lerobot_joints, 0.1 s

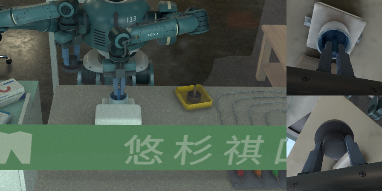R joints 113 45 -78 117 -61 107 -150, 336 -159 162, -1 0 -100, -74 67 1, 40. L joints 117 14 -102 86 115 -87 75, 457 14 104, 3 0 -100, -11 99 -1, 10. Torso joints 254. Base. Camera 1871 12 1032, -83 5 -56, 4 100 4
{"right_j1.pos": 113.3, "right_j2.pos": 45.1, "right_j3.pos": -78.1, "right_j4.pos": 117.2, "right_j5.pos": -60.8, "right_j6.pos": 106.6, "right_j7.pos": -149.8, "right_grip.pos": 37, "left_j1.pos": 117.1, "left_j2.pos": 14.5, "left_j3.pos": -101.8, "left_j4.pos": 86.2, "left_j5.pos": 114.9, "left_j6.pos": -86.9, "left_j7.pos": 74.8, "left_grip.pos": 9, "t1.pos": 254.0, "forward.pos": 0.0, "left.pos": 0.0, "turn_left.pos": 0.0}

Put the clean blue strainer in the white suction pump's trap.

{"right_j1.pos": 113.3, "right_j2.pos": 45.1, "right_j3.pos": -78.1, "right_j4.pos": 117.1, "right_j5.pos": -60.8, "right_j6.pos": 106.6, "right_j7.pos": -149.8, "right_grip.pos": 28, "left_j1.pos": 116.7, "left_j2.pos": 14.5, "left_j3.pos": -101.9, "left_j4.pos": 86.4, "left_j5.pos": 114.6, "left_j6.pos": -86.5, "left_j7.pos": 74.9, "left_grip.pos": 0, "t1.pos": 254.1, "forward.pos": -0.1, "left.pos": 0.0, "turn_left.pos": 0.0}
